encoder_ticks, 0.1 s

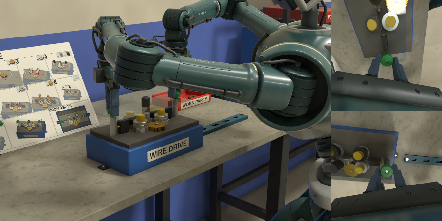R joints 116 33 -103 111 -69 84 82, 394 -98 157, 1 0 -100, -13 -99 0, 28. L joints 102 28 -91 87 100 -96 -79, 497 115 154, 0 0 -100, -67 75 0, 29. Torso joints 318. Base. Camera -4 1191 514, 30 -91 -29, -95 -31 0
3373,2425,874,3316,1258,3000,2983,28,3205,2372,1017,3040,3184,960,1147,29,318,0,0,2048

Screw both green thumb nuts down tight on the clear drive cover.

3371,2426,874,3317,1263,3000,2986,17,3204,2370,1018,3039,3187,960,1148,17,318,0,0,2048
